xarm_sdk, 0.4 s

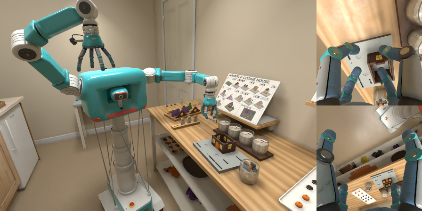R 372 -195 531, 0 0 -100, 0 100 0, 126, tips 0 -73 123, 72 0 123, 0 72 123, -72 0 123. L 510 407 175, 1 1 -100, -20 98 1, 47, tips 0 30 123, 30 0 123, 0 -30 124, -30 0 123. Base. Camera 1103 -404 598, -77 54 -33, 59 81 -5
right.set_servo_cartesian([372.4, -194.9, 531.2, -180.0, 0.0, -180.0])
right.set_gripper_position(850)
right.move_thumb(0.0, -72.6, 123.2)
right.move_index(72.4, 0.0, 123.3)
right.move_middle(0.0, 72.4, 123.3)
right.move_ring(-72.4, 0.0, 123.3)
left.set_servo_cartesian([509.9, 407.0, 174.9, 179.6, 0.8, -168.5])
left.set_gripper_position(314)
left.move_thumb(0.0, 30.2, 122.8)
left.move_index(30.1, 0.0, 123.4)
left.move_middle(0.0, -29.8, 123.6)
left.move_ring(-30.3, 0.0, 123.0)
base.move(0.0, 0.0, 0.0)

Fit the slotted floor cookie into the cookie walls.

right.set_servo_cartesian([372.4, -195.0, 531.2, -180.0, 0.0, -180.0])
left.set_servo_cartesian([436.5, 474.6, 188.8, 179.6, 0.9, -174.4])
left.set_gripper_position(315)
left.move_thumb(0.0, 30.3, 122.8)
left.move_index(30.8, 0.0, 123.3)
left.move_middle(0.0, -30.0, 123.5)
left.move_ring(-30.4, 0.0, 122.9)
base.move(-0.2, 0.0, 0.0)
